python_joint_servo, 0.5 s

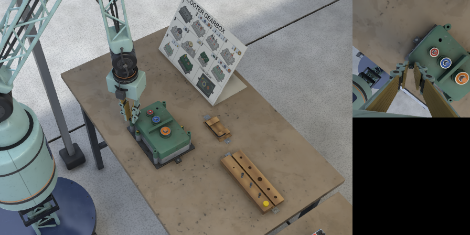R joints 17 32 145 5 3 124, 464 -131 107, 0 0 -100, 56 -83 0, 18. Torso joints 154. Camera 6 -1146 1547, 33 50 -80, 84 -55 0
arm.servo_j([0.298, 0.552, 2.529, 0.080, 0.060, 2.170])
arm.gripper.move(0.018)
torso.move(0.154)

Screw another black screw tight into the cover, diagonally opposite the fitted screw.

arm.servo_j([0.299, 0.519, 2.523, 0.047, 0.099, 2.193])
arm.gripper.move(0.019)
